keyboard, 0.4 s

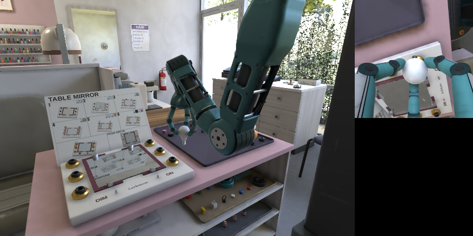R 19 275 706, -1 100 -2, -27 -3 -96, 37, tips 0 -25 152, 25 14 152, -24 14 152. Base. Camera 427, -1 30 95, 100 2 0

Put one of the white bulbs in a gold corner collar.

> a38 f10 s21 q2 x14
